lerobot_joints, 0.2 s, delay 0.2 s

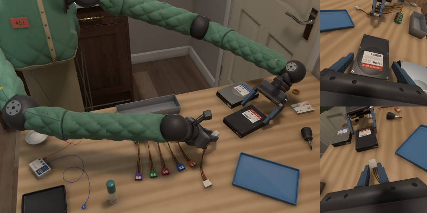R joints 69 -14 -73 54 -84 55 -48, 784 521 56, -16 77 -62, 98 19 -1, 22. L joints 26 66 -13 68 -64 95 -89, 716 744 40, 16 -77 -62, -98 -20 0, 110. Torso joints 617. Camera 1407 99 863, -69 25 -67, 34 94 0
{"right_j1.pos": 68.9, "right_j2.pos": -13.8, "right_j3.pos": -72.9, "right_j4.pos": 54.2, "right_j5.pos": -83.6, "right_j6.pos": 55.1, "right_j7.pos": -47.8, "right_grip.pos": 20, "left_j1.pos": 25.8, "left_j2.pos": 65.9, "left_j3.pos": -13.0, "left_j4.pos": 67.6, "left_j5.pos": -63.8, "left_j6.pos": 95.5, "left_j7.pos": -89.0, "left_grip.pos": 100, "t1.pos": 616.9}

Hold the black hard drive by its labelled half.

{"right_j1.pos": 68.9, "right_j2.pos": -13.8, "right_j3.pos": -72.9, "right_j4.pos": 54.2, "right_j5.pos": -83.6, "right_j6.pos": 55.1, "right_j7.pos": -47.8, "right_grip.pos": 1, "left_j1.pos": 25.0, "left_j2.pos": 64.9, "left_j3.pos": -13.4, "left_j4.pos": 67.8, "left_j5.pos": -64.4, "left_j6.pos": 94.0, "left_j7.pos": -89.7, "left_grip.pos": 100, "t1.pos": 617.0}
